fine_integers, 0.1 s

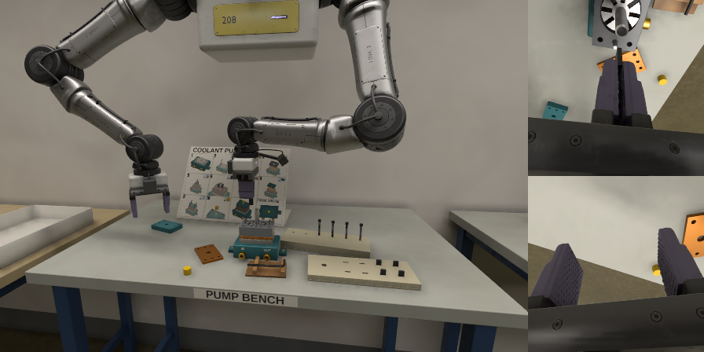R 119 -301 990, 0 0 -100, -57 82 0, 72. L 89 -31 1035, 0 0 -100, 100 -3 0, 3. Base. Camera 817 111 1240, -97 -13 -21, -13 99 -1
11915,-30071,98996,-9378,29953,-25,7183,8895,-3094,103522,-22518,-21885,9,268,0,0,0

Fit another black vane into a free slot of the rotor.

11910,-30085,99025,-9377,29949,-22,7183,8895,-3087,99622,-22559,-21901,61,0,1,9,-1
